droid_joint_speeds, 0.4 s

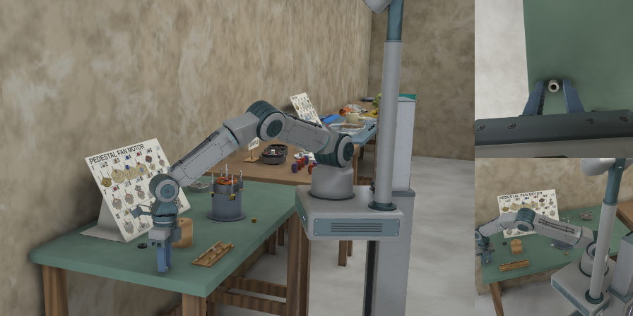R joints -47 65 -22 64 25 55 38, 596 387 838, 1 1 -100, -27 -96 -1, 27. Torso joints 549. Base. Camera 417 1822 1450, -2 -98 -21, -100 1 1

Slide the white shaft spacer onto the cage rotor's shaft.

[-0.01, 0.00, 0.00, 0.01, 0.00, 0.00, 0.00, 0.89, 0.000, 0.000, 0.000, 0.000]
